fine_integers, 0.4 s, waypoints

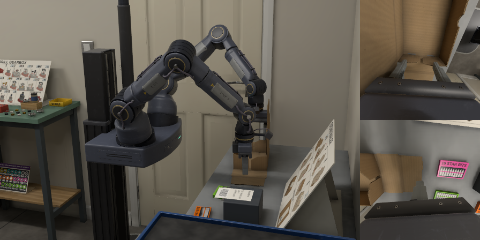R 517 -180 56, 2 4 -100, 19 -98 -3, 0. L 498 169 76, 0 0 -100, -100 -10 0, 70. Base. Camera 774 -1660 684, -31 91 -28, 95 32 -3
51660,-17980,5582,-30930,-2900,-384,0,49764,16904,7642,-23264,21082,-20,7036,0,0,0

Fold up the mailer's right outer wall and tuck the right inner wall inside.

52698,-19944,1315,-31389,-1495,3,0,49260,16972,6481,-23266,21122,51,7118,0,-3,0
